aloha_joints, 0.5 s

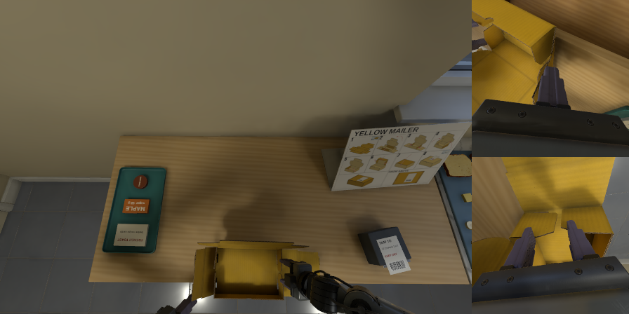R joints -20 58 -57 123 -7 -45 -10, 126 -169 919, 15 28 -95, -99 2 -15, 52. L joints -25 58 -85 119 44 -11 51, 48 136 957, 48 -50 -72, 15 86 -49, 0. Torso joints 736. Base. Head 0 69. Camera 216 0 1763, 36 0 -93, 0 -100 0
[-0.432, 1.016, -1.492, 2.078, 0.769, -0.186, 0.888, 0.00, -0.351, 1.005, -0.989, 2.153, -0.121, -0.791, -0.176, 0.55, 0.736, 0.000, 0.000, 0.000, 0.002, 1.200]

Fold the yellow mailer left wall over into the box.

[-0.280, 1.063, -1.438, 2.230, 0.553, -0.566, 1.029, 0.40, -0.339, 0.981, -0.990, 2.118, -0.136, -0.798, -0.172, 0.57, 0.736, 0.000, 0.000, 0.000, 0.004, 1.200]
